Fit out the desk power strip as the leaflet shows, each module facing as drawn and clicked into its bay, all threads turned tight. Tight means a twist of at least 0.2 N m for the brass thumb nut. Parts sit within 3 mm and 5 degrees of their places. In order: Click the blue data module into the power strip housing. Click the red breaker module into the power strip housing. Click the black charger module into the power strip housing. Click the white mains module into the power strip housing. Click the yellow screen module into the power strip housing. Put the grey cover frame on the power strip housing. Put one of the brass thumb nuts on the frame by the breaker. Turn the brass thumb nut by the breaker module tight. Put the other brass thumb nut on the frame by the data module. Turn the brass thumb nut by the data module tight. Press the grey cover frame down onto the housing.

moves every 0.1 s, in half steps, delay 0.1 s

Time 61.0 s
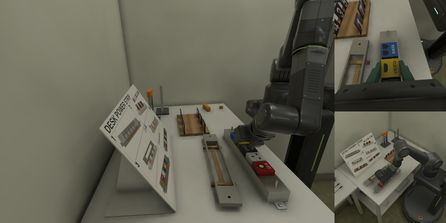C522 R568595391499573568600500502044e601471381

hold
hold
R501496501499500501520
hold
hold
hold
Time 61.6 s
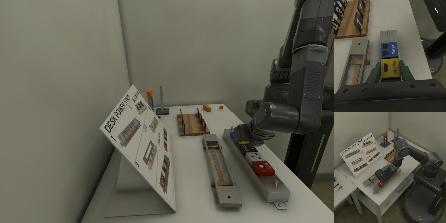C522 R568595391498574568600500502044e601470381

hold
hold
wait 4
R499500501
hold
hold
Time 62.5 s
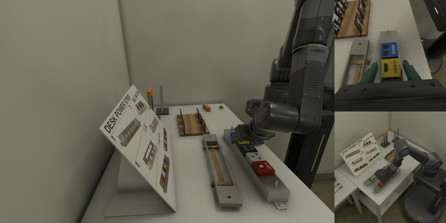C522 R567594391498574567600500502064e601470382

hold
R501492501499500499514
R501484501
R500466503500502500500
R500452503499510501500
R501448501492538509500
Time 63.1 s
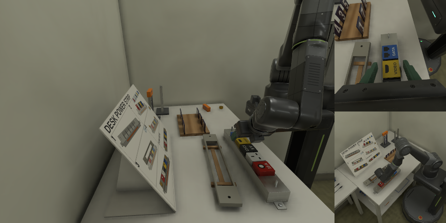C522 R567588391500574567600500499078e602466385

R501454501485566513500
R500470497484582512500
R497486492485588511500
R494498489485588508500
R492500488483588507500
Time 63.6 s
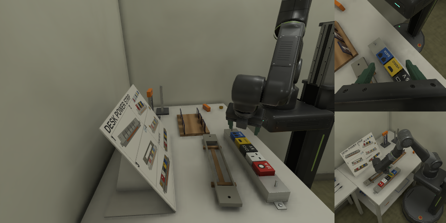C522 R567582390533584543574506433078e595460398

R491500483485588505500
R486500479486588504500
R480500477486590501500
R476498476486590498500
R473498476487588496500
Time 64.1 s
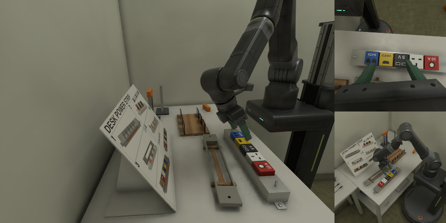C522 R562582384548588497501496400078e586457410

R469498475488588495500
R465496476487588494500
R461494478488590492500
R456496480490590491500
R455498478488590489500
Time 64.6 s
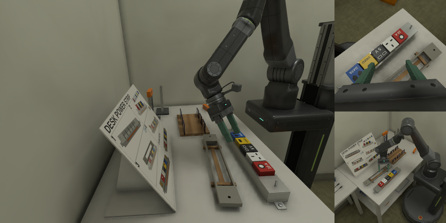C522 R552581377532582453427490433078e582455420

R451500480489590488500
R450506481489588485500
R454522480489578485500
R463538478492564488500
R478540480495538493500
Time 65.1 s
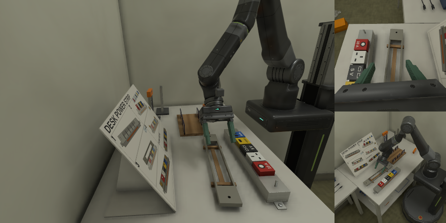C522 R539586371498575434400499501078e578456423

R494534486
R501520493499502501500
hold
hold
hold
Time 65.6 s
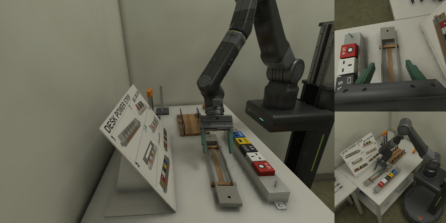C522 R538591369495574433400500508078e575460420

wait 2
R503504497
R502512491
R502526483
R503536479
R503536484
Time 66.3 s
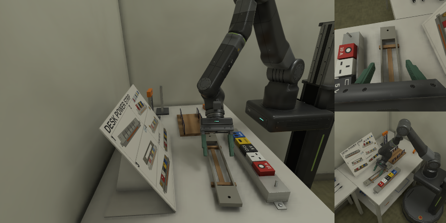C522 R538595366495574433400500507078e572464417

R501526493499500499500
R500516500
R501508501
hold
hold
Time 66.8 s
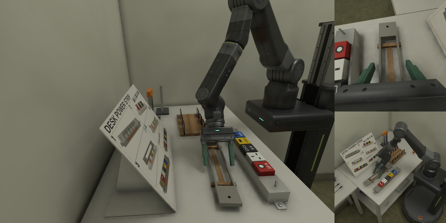C522 R538601364495574433400500507078e569468415

R500498503500500500465
hold
hold
hold
hold
hold
